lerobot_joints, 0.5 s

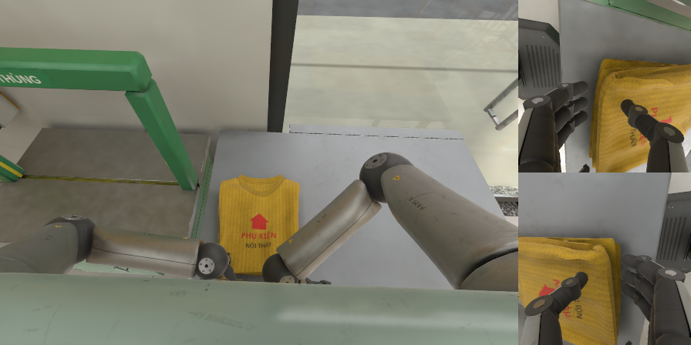R joints 59 5 -132 117 -83 -65 39, 244 -83 79, 36 0 -93, -93 -2 -36, 44, tips 0 -32 145, 23 30 147, 0 30 147, -23 29 147. L joints 33 31 -100 120 -77 -83 -3, 234 103 80, 36 0 -93, 93 3 36, 43, tips 0 31 145, 23 -30 147, 0 -30 147, -23 -30 147. Torso joints 936. Base. Head 2 58. Camera 123 3 848, 53 2 -85, 4 -100 0
{"right_j1.pos": 59.4, "right_j2.pos": 4.5, "right_j3.pos": -132.3, "right_j4.pos": 117.4, "right_j5.pos": -83.2, "right_j6.pos": -65.5, "right_j7.pos": 39.0, "right_grip.pos": 35, "right_thumb_x.pos": 0.0, "right_thumb_y.pos": -31.8, "right_thumb_z.pos": 145.2, "right_index_x.pos": 23.0, "right_index_y.pos": 29.6, "right_index_z.pos": 147.0, "right_middle_x.pos": 0.0, "right_middle_y.pos": 29.5, "right_middle_z.pos": 146.9, "right_ring_x.pos": -23.0, "right_ring_y.pos": 29.4, "right_ring_z.pos": 146.9, "left_j1.pos": 32.8, "left_j2.pos": 30.6, "left_j3.pos": -99.7, "left_j4.pos": 120.3, "left_j5.pos": -76.9, "left_j6.pos": -83.2, "left_j7.pos": -3.1, "left_grip.pos": 34, "left_thumb_x.pos": 0.0, "left_thumb_y.pos": 31.3, "left_thumb_z.pos": 145.2, "left_index_x.pos": 23.0, "left_index_y.pos": -30.0, "left_index_z.pos": 146.8, "left_middle_x.pos": 0.0, "left_middle_y.pos": -29.8, "left_middle_z.pos": 146.6, "left_ring_x.pos": -23.0, "left_ring_y.pos": -30.0, "left_ring_z.pos": 146.6, "t1.pos": 936.0, "forward.pos": 0.0, "left.pos": 0.0, "turn_left.pos": 0.0, "pan.pos": 2.0, "tilt.pos": 58.1}

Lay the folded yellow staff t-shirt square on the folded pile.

{"right_j1.pos": 71.2, "right_j2.pos": 3.0, "right_j3.pos": -134.7, "right_j4.pos": 126.9, "right_j5.pos": -77.9, "right_j6.pos": -55.7, "right_j7.pos": 41.7, "right_grip.pos": 38, "right_thumb_x.pos": 0.0, "right_thumb_y.pos": -33.9, "right_thumb_z.pos": 145.2, "right_index_x.pos": 23.0, "right_index_y.pos": 32.6, "right_index_z.pos": 147.0, "right_middle_x.pos": 0.0, "right_middle_y.pos": 32.5, "right_middle_z.pos": 146.9, "right_ring_x.pos": -23.0, "right_ring_y.pos": 32.5, "right_ring_z.pos": 146.9, "left_j1.pos": -5.5, "left_j2.pos": 33.6, "left_j3.pos": -49.7, "left_j4.pos": 129.1, "left_j5.pos": -71.3, "left_j6.pos": -87.9, "left_j7.pos": -49.6, "left_grip.pos": 39, "left_thumb_x.pos": 0.0, "left_thumb_y.pos": 34.3, "left_thumb_z.pos": 145.2, "left_index_x.pos": 23.0, "left_index_y.pos": -32.0, "left_index_z.pos": 146.8, "left_middle_x.pos": 0.0, "left_middle_y.pos": -31.8, "left_middle_z.pos": 146.6, "left_ring_x.pos": -23.0, "left_ring_y.pos": -32.0, "left_ring_z.pos": 146.6, "t1.pos": 935.5, "forward.pos": 0.0, "left.pos": 0.1, "turn_left.pos": 0.0, "pan.pos": 2.0, "tilt.pos": 58.1}
